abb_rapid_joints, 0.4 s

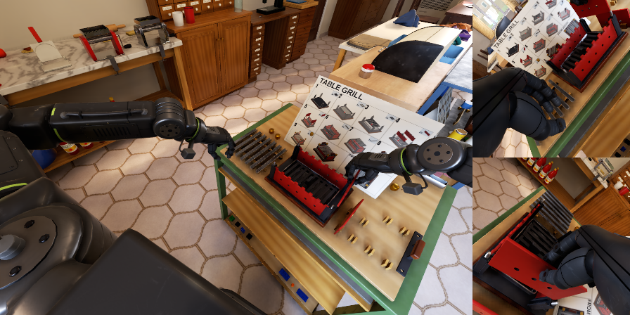R joints 97 38 -113 88 119 -39 -38, 558 -100 183, 0 0 -100, 32 95 0, 0, tips 12 33 105, 20 44 106, 5 46 105, -8 35 47, -18 35 43. L joints 88 87 -99 131 73 -40 15, 431 259 214, 8 -6 -99, -82 57 -10, 16, tips 13 -25 104, 20 -53 105, 5 -54 105, -8 -34 55, -18 -33 50. Torso joints 730. Base. Head 29 49. Camera 122 39 637, 57 32 -75, 49 -87 0
T_ROB_R: MoveAbsJ [96.9,38.5,-113.1,87.8,119.2,-39.2,-38.0], vmax, fine, tool0;
T_ROB_R: g_MoveTo 0.0;
T_ROB_R: Set_thumb [12.2,32.6,104.9];
T_ROB_R: Set_index [20.3,43.9,105.9];
T_ROB_R: Set_middle [5.0,45.9,105.4];
T_ROB_R: Set_ring [-8.2,35.3,47.4];
T_ROB_R: Set_little [-18.3,35.0,42.9];
T_ROB_L: MoveAbsJ [88.2,86.9,-98.6,130.9,72.6,-40.1,15.3], vmax, fine, tool0;
T_ROB_L: g_MoveTo 16.1;
T_ROB_L: Set_thumb [12.5,-24.7,104.0];
T_ROB_L: Set_index [20.3,-53.3,105.2];
T_ROB_L: Set_middle [5.3,-53.5,105.0];
T_ROB_L: Set_ring [-8.5,-34.3,55.2];
T_ROB_L: Set_little [-17.5,-33.1,50.1];
Set_torso [730.0];
Set_base [0.0,0.0,0.0];
Set_head [29.5,48.7];

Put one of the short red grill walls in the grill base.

T_ROB_R: MoveAbsJ [98.1,41.0,-116.3,92.9,113.8,-30.1,-29.6], vmax, fine, tool0;
T_ROB_R: g_MoveTo 0.2;
T_ROB_R: Set_thumb [14.7,48.6,98.4];
T_ROB_R: Set_index [17.8,35.1,102.4];
T_ROB_R: Set_middle [4.3,38.9,102.2];
T_ROB_R: Set_ring [-8.3,35.5,47.1];
T_ROB_R: Set_little [-17.9,34.3,43.5];
T_ROB_L: g_MoveTo 16.4;
T_ROB_L: Set_thumb [12.1,-25.3,104.5];
T_ROB_L: Set_little [-17.7,-33.1,49.7];
Set_base [0.0,-0.1,0.0];
